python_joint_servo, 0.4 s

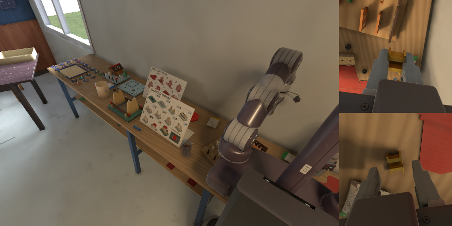R joints 1 90 -13 72 0 30 59, 547 -198 47, -1 0 -100, -87 -50 1, 48. L joints -3 44 -7 96 0 47 84, 517 162 329, 0 0 -100, 99 -16 0, 23. Torso joints 918. Base. Camera -463 96 993, 57 50 -65, 66 -75 0
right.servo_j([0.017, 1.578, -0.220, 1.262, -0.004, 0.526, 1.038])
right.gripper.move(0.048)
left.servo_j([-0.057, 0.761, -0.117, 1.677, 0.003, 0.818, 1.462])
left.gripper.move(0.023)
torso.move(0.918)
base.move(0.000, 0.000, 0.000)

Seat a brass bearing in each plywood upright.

right.servo_j([0.017, 1.678, -0.210, 1.153, -0.004, 0.517, 1.037])
left.servo_j([-0.057, 0.760, -0.117, 1.678, 0.003, 0.818, 1.462])
left.gripper.move(0.000)
